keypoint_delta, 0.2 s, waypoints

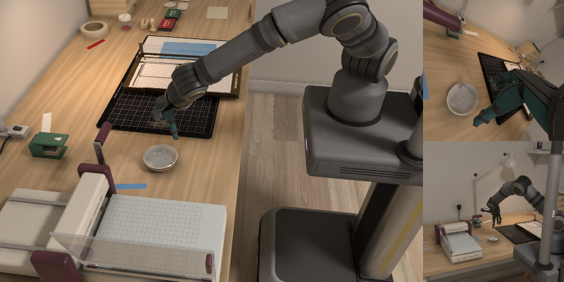R -113 635 743, -1 100 -2, -52 1 85, 80, tips 12 -7 104, 18 85 105, 3 85 105. Camera 770, 0 68 73, 100 0 0

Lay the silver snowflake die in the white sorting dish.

R502496500497501504502500496t500501500i500500500m500501500
